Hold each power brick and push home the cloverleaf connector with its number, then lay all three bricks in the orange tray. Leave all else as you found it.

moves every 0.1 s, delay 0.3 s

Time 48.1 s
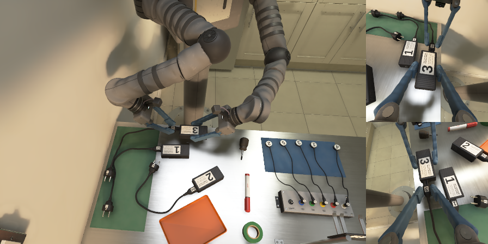C557 R487690369564577493489501401019e521607388 L507691366424565506508500600049e597660434

hold
hold
hold
hold
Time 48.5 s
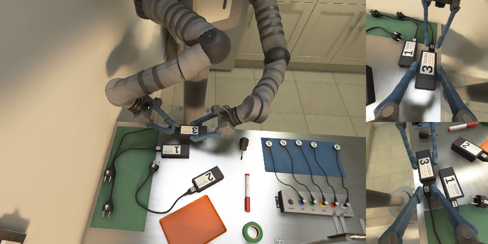C557 R488690369564577493489501401019e521608388 L507691366424565506508500600049e597660434

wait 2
R505500499
R510500499
R515500499
R518500499
R519500499 L497499501500500501500
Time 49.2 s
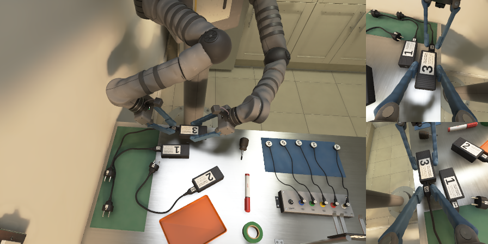C557 R488690369564577493489501401019e522608389 L507691365424565506508500600049e597660434

R521500499 L495499501
R521501499e509491509
R520501500e507490507
R516501500
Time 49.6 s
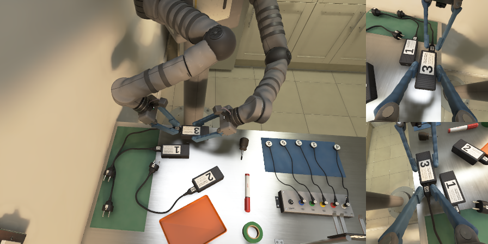C557 R492690368563578493488500401019e525607392 L509691365424565506508500600049e597660434

hold
hold
hold
R503501501
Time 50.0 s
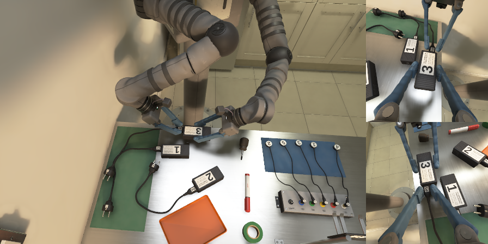C557 R495690368562578493487500401019e527605394 L511691365424565506508500600049e598659434

R494501501
R486501502
R483501502
R487501501
hold
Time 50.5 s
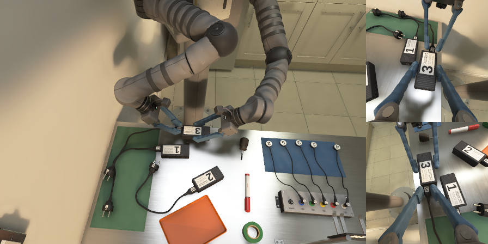C557 R493690368563578493488501401019e526605393 L509691365424565506508500600049e598659434

hold
hold
R500500499500501501514
R502500499500501501522
